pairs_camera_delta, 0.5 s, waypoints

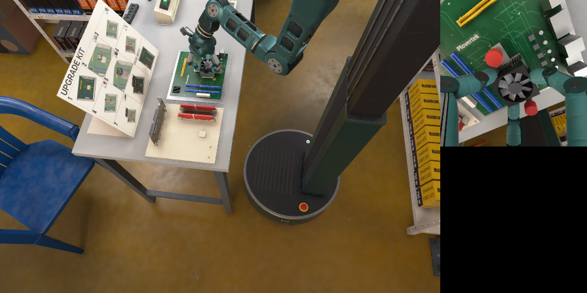R -52 -319 1147, 9 40 91, 93 -36 7, 51, tips 0 -34 151, 28 16 151, -30 17 151. Base. Camera 968, -9 -41 -91

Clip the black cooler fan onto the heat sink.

position x=+1 y=+5 z=+10 rotation rx=+0.1 ry=+0.4 rz=-0.2 grip=-15 thumb thumb_x=+0 thumb_y=+32 thumb_z=-15 index index_x=-36 index_y=-21 index_z=-22 middle middle_x=+39 middle_y=-22 middle_z=-23 | base forward=+0 left=+0 turn_left=+0.0
